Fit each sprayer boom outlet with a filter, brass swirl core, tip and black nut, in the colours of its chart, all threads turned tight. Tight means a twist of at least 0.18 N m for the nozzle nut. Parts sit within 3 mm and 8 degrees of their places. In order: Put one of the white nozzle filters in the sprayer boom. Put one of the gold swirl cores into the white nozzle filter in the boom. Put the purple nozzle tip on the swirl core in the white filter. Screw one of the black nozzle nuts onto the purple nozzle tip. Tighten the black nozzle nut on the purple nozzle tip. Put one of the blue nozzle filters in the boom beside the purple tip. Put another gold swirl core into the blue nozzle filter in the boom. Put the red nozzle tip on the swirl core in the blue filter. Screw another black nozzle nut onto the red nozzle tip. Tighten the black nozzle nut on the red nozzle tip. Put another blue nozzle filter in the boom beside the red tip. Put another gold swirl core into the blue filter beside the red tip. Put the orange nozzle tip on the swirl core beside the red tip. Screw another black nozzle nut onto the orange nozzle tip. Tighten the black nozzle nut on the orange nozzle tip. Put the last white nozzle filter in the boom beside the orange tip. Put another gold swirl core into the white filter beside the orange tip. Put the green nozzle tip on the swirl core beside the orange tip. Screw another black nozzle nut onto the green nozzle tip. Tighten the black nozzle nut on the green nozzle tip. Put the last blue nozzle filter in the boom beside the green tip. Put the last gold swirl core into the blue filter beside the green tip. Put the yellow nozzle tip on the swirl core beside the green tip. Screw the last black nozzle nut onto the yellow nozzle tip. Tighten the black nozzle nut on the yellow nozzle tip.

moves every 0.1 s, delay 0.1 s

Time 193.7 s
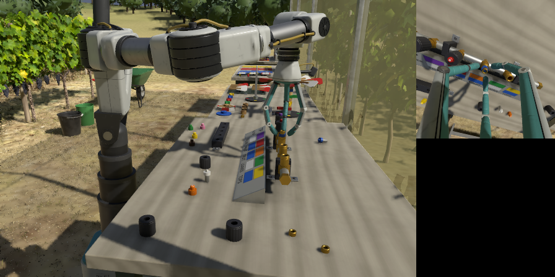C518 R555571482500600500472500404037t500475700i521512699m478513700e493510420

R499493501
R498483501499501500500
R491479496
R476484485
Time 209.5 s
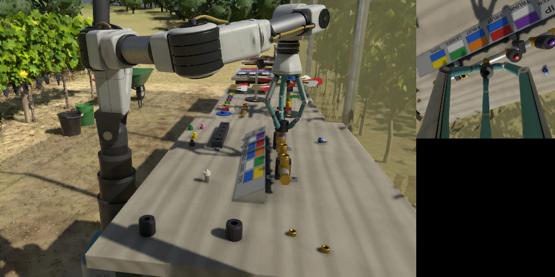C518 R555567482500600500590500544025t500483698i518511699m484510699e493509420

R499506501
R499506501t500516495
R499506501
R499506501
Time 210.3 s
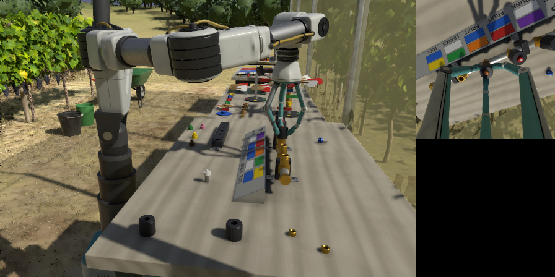C518 R555571482500600500590500544025t500483699i518510699m484510699e493511420

R499499501
Ri474486489
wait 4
R499499501500506500500t500521493i469483485m529484487
R499499501500519500500t500522493i467482485m530483487
R499500501500535500500
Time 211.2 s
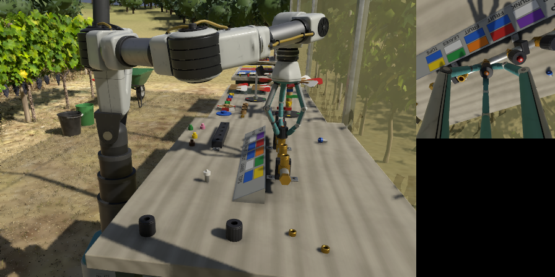C518 R555571482500600500590500543025t500483699i518511699m484510699e493511420

R499500502500548500500m531483486
R499500502500556500500i467483485
R499499502500559500500
R499499502499561500500
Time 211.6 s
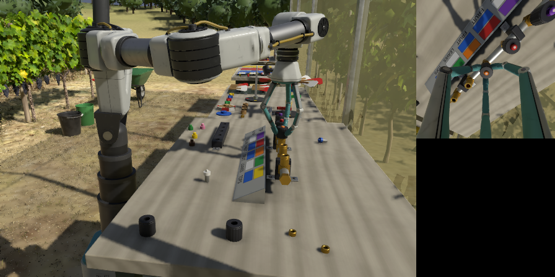C518 R555571483500600500600500499025t500482699i518510699m484509699e493511420

R499500502499561500500
R499500502500562500500
R499499502500562499500
R500499502500562499500
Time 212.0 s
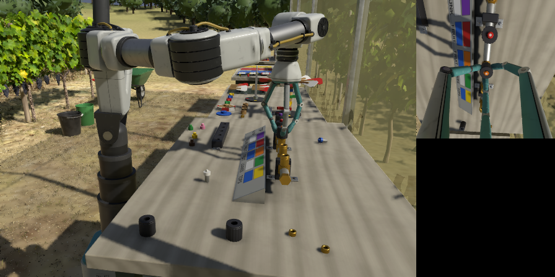C518 R555571483500600500577500436025t500483699i518511699m484509699e493512420

R500500502500562500500
R500500502500562500500
R500500501500562500500
R500499501500562500500
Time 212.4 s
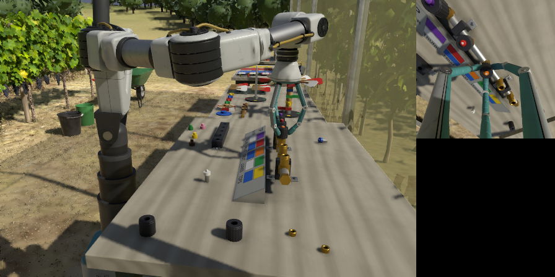C518 R555571483500600500518500402025t500483699i517511699m484509699e494512420

R500499501500562500500
R501500501500562500500
R500500501500561500500
R500500501500561500500
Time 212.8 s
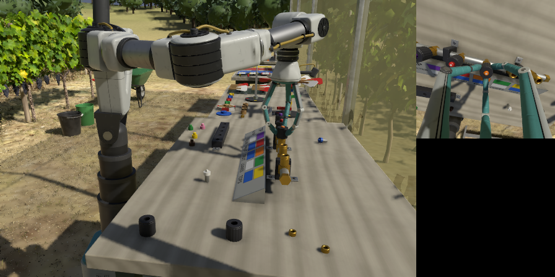C518 R555571483500600500450500413025t500483699i517511699m484509699e494513421

R500500500499562500500
R500500500499562500500
R500499500499562500500
R500499500500562499500
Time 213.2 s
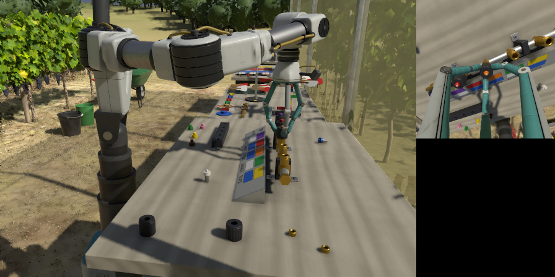C518 R555571483500600500406500465025t500483699i517511699m484509699e494514421

R500500500500562499500
R499500500500562499500i468481484m531484486
R499500500500562500500
R499500500500561500500
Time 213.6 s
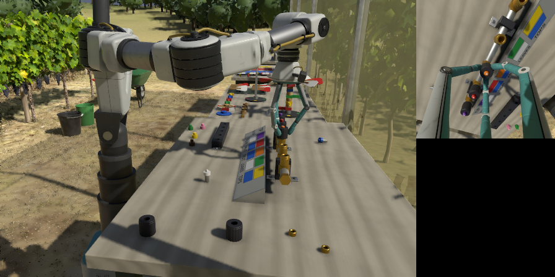C518 R556571483500600500406500533025t500483699i518511699m484510699e494515421

R499500499500561500500
R499499500500562500500
R499500500500562500500
R498500500500562500500
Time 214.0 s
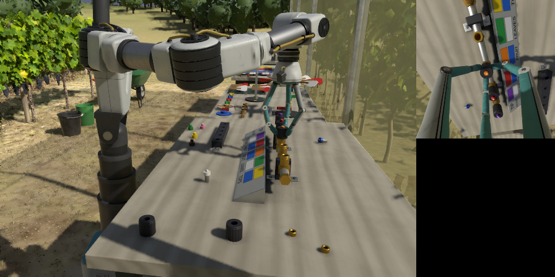C518 R555571483500600500448500586025t500483699i518510699m484510699e494516421

R498499500500562500500i467483485
R498499500500562500500
R498500500500562500500
R498500501500556500500
